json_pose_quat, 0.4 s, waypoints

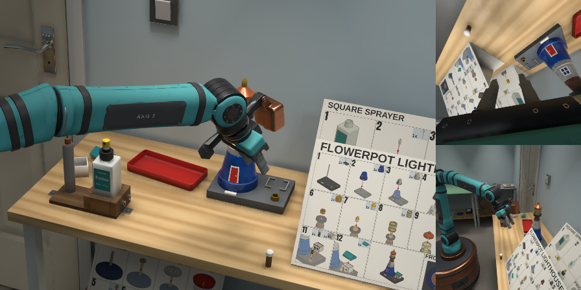R 717 -267 221, 52 -14 -85, 27 96 1, 42. Camera -545 -969 1069, 73 47 -49, 56 -82 5
{"arm": {"position": [0.717, -0.267, 0.221], "rotation": [0.276, 0.131, 0.952, -0.034], "gripper": 0.042}}

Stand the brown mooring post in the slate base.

{"arm": {"position": [0.650, -0.347, 0.082], "rotation": [0.253, 0.186, 0.948, -0.049]}}
